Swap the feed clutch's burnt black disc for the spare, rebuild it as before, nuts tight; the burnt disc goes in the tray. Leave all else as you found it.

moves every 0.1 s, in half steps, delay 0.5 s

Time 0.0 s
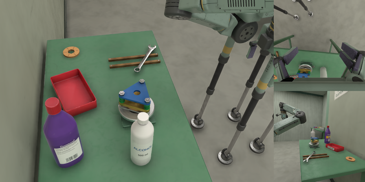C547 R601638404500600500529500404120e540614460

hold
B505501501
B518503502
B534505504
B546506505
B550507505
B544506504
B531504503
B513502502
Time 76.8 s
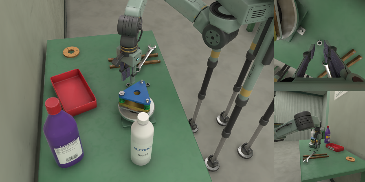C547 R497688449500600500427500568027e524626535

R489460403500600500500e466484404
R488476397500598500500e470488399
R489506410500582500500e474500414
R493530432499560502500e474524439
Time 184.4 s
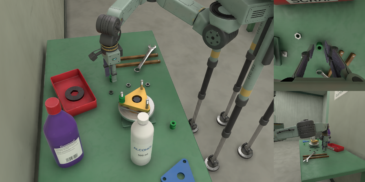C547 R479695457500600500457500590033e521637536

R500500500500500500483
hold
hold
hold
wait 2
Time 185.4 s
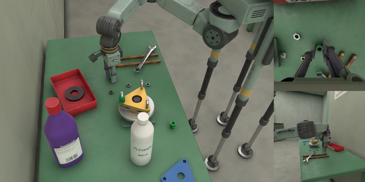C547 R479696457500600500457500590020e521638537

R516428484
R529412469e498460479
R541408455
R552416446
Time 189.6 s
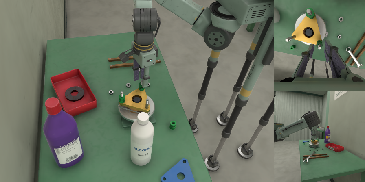C547 R510667425500600500457500590033e514621514

R568540433e482506424
R563556436e476530423
R555568445e474544431
R542580456e481540446
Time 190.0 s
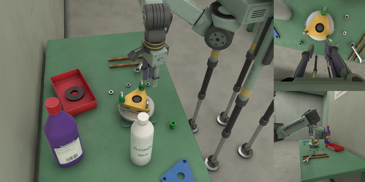C547 R519661416500600500457500590033e513616506

R532584471e488530460
R519572484e490528479
R507552493e493520493
R501528498e496514499
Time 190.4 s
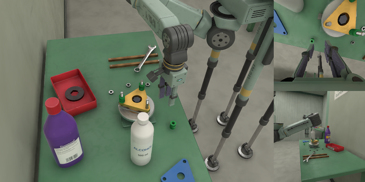C547 R533671402500600501457499590033e508620489

hold
hold
hold
hold
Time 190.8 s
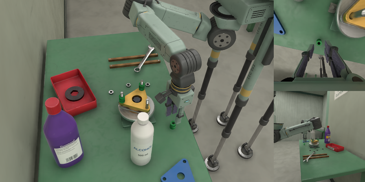C547 R539687396500600501457500590033e505627480

hold
hold
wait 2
R500512500
R500526500
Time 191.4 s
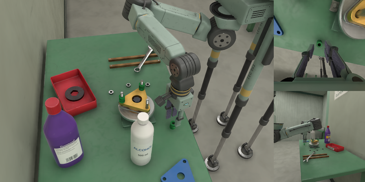C547 R539689396500600500457500590033e504629480

R500534500
R498532499
R501522498
R500514500
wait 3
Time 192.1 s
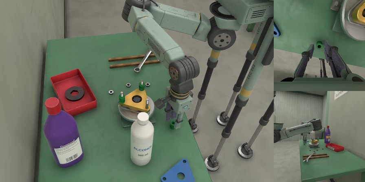C547 R539693396500600500457500590033e503630480

R500500500500500500483
hold
hold
hold
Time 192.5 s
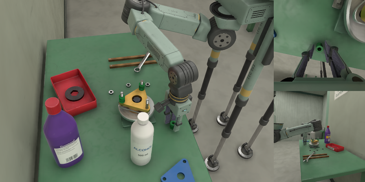C547 R539696396500600500457500590033e503632479

hold
hold
R500498500
R500494500
R500476500
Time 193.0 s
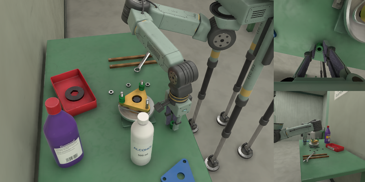C547 R539696396500600500457500590021e503632479

R497450501
R492422502
R483404503
R471394507e513464513
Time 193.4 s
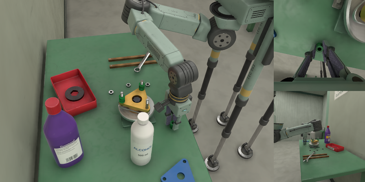C547 R539696396500600500457500590020e503632479

R457394509e512470518
R439408514
R420424518
R419456519
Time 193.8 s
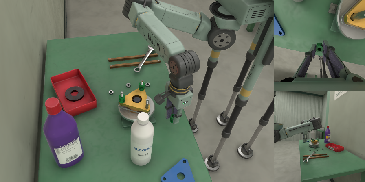C547 R537684396500600500457500590020e504628480

R427492518
R449514511
R475518505
R494510501
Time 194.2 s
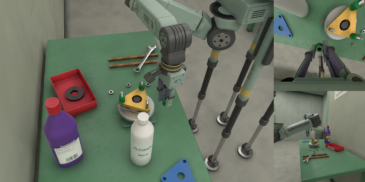C547 R527663399501600500457500590020e507621485

hold
hold
hold
R501504498
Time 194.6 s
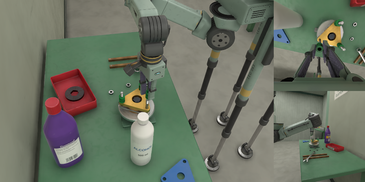C547 R514662402501600500457500590020e507622489

R499508497
R498512499
R500516500
R500526500
R500538500
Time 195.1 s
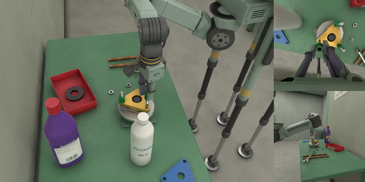C547 R514662402500600500457500590020e507622490

R500544500
R500544500
R500532500
R500516500
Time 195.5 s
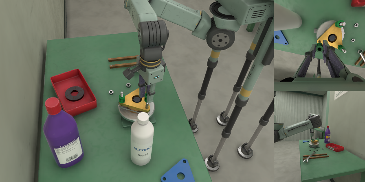C547 R514665402500600500457500590020e506623490

R500504500
R500502500
hold
hold
